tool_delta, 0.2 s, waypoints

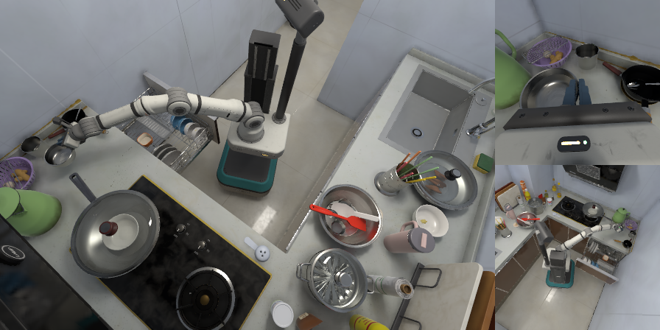R -817 919 503, -87 49 -7, -6 4 100, 5. Base. Camera 1857, 3 92 40, 100 -3 0

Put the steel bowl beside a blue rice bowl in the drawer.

R525537460496503486495 B500500500
